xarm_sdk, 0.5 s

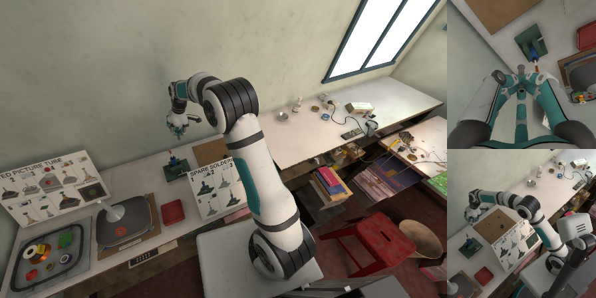R 690 227 310, 10 21 -97, -26 95 18, 10, tips 0 -13 145, 13 -4 145, 8 10 145, -7 10 145, -12 -4 145. Base. Camera 17 167 942, 61 -17 -77, -27 -96 0
arm.set_servo_cartesian([690.0, 227.0, 310.2, 169.4, 8.8, -166.3])
arm.set_gripper_position(53)
arm.move_thumb(0.0, -13.3, 145.1)
arm.move_index(12.6, -4.1, 145.2)
arm.move_middle(7.9, 10.3, 144.9)
arm.move_ring(-7.5, 10.2, 145.0)
arm.move_little(-12.0, -3.6, 144.7)
base.move(0.0, 0.0, 0.0)

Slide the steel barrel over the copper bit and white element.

arm.set_servo_cartesian([664.6, 290.6, 313.2, 170.3, 3.9, -157.5])
arm.set_gripper_position(0)
arm.move_thumb(0.0, -8.6, 142.8)
arm.move_index(3.6, -2.2, 140.1)
arm.move_middle(3.9, 5.5, 141.7)
arm.move_ring(-2.6, 4.3, 141.1)
arm.move_little(-6.4, -1.7, 141.6)
